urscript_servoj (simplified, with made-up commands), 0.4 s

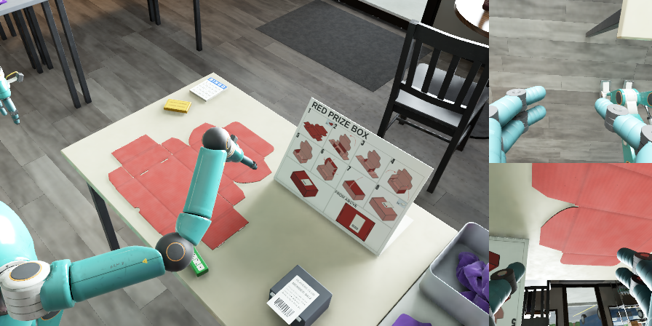R joints 107 52 -35 67 65 -84 -76, 762 -202 934, 53 22 -82, -30 95 7, 98, tips 0 -58 146, 12 57 147, -12 57 147. L joints 75 139 -40 116 -52 85 -79, 347 456 947, 0 0 -100, 0 -100 0, 52, tips 0 35 146, 12 -34 146, -12 -34 146. Torso joints 305. Base. Camera 94 -904 1913, 49 49 -72, 72 -70 2
right: servoj([1.8688, 0.9158, -0.6044, 1.1629, 1.1418, -1.4616, -1.3217])
right: rq_move(56)
right: set_thumb([0.000, -0.058, 0.146])
right: set_index([0.012, 0.057, 0.147])
right: set_middle([-0.012, 0.057, 0.147])
left: servoj([1.3126, 2.4347, -0.7020, 2.0171, -0.9012, 1.4776, -1.3749])
left: rq_move(149)
left: set_thumb([0.000, 0.035, 0.146])
left: set_index([0.012, -0.034, 0.146])
left: set_middle([-0.012, -0.034, 0.146])
set_torso([0.305])
set_base([0.000, 0.000, 0.0000])

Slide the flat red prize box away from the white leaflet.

right: servoj([1.8679, 0.9171, -0.6036, 1.1645, 1.1425, -1.4618, -1.3216])
right: rq_move(55)
right: set_thumb([0.000, -0.059, 0.146])
left: servoj([1.3130, 2.4356, -0.7013, 2.0184, -0.9008, 1.4778, -1.3740])
left: set_index([0.012, -0.035, 0.147])
left: set_middle([-0.012, -0.035, 0.147])
set_base([-0.002, 0.023, 0.0028])
